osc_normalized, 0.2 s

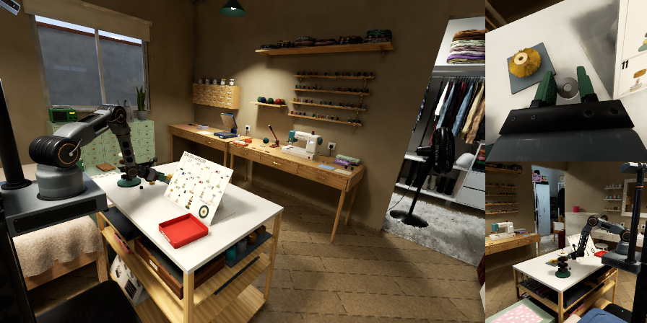R 574 167 871, 89 -20 -41, -23 -97 0, 36. Base. Camera -70 -1037 1428, 72 62 -31, 67 -74 8

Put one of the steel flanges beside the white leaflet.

[0.040, -0.075, -0.236, 0.001, 0.000, -0.012, 0.42, 0.000, 0.000, 0.000]
